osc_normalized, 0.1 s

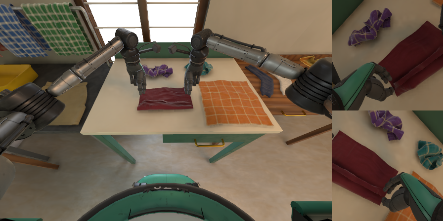R 515 -110 915, -61 -1 -79, 79 0 -61, 15, tips 15 32 124, 23 62 125, 6 62 125, -10 40 66, -21 39 60. L 512 120 919, -61 0 -79, -79 0 61, 15, tips 15 -32 125, 24 -62 125, 6 -62 125, -10 -40 66, -21 -39 59. Base. Head 0 48. Camera 125 0 1302, 58 0 -81, 0 -100 0

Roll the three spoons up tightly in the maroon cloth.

[0.000, 0.002, 0.019, 0.000, -0.099, 0.001, 0.74, 0.001, 0.010, -0.007, 0.000, -0.006, -0.008, 0.000, 0.000, -0.007, 0.000, 0.000, 0.000, 0.000, 0.000, 0.000, 0.005, -0.001, 0.015, 0.001, -0.100, 0.001, 0.80, -0.006, 0.039, 0.012, 0.006, -0.007, 0.006, 0.000, -0.014, 0.006, 0.000, 0.000, 0.013, 0.000, 0.000, 0.013, 0.000, 0.000, 0.000, 0.000, 0.000]
